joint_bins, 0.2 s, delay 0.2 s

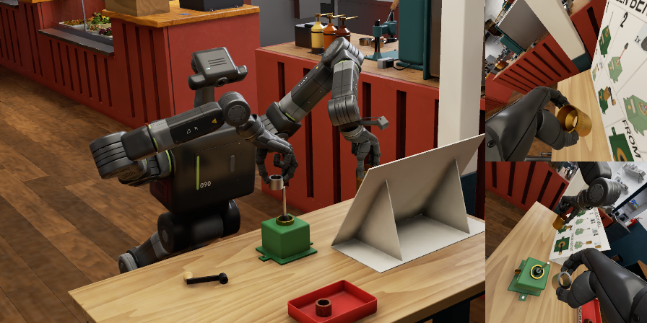R joints 128 35 -87 98 121 -69 -8, 444 -26 1073, 0 -1 -100, 24 97 -1, 30, tips 15 24 124, 24 69 125, 7 69 125, -10 42 56, -22 42 50. L joints 157 30 -140 102 120 -107 154, 433 288 1012, 0 0 -100, 37 -93 0, 52, tips 16 -13 125, 23 -80 126, 6 -80 125, -10 -43 56, -22 -42 51. Torso joints 178. Base. Camera 1904 -1037 1736, -80 50 -33, 55 84 -6

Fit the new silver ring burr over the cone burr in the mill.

114 125 128 137 122 136 118 39 128 128 128 128 128 128 128 128 128 128 128 128 128 128 128 128 128 128 128 128 128 128 98 128 128 128 128 128 128 128 128 128 128 128 128 128 128 128 128 128 128 128
